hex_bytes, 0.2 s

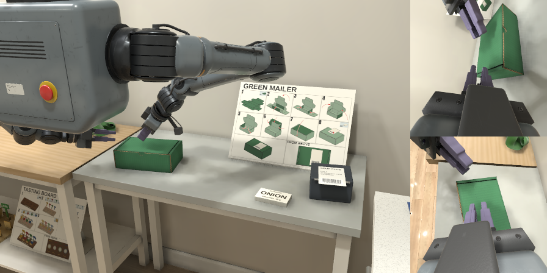R -237 490 1271, -55 73 40, 31 -27 91, 14. L -358 500 1292, 88 25 40, -11 94 -34, 14. Base. Camera 616, -1 37 93, 100 3 0

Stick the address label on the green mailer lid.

800800800800800800DA1800800800800800800DA5660800801
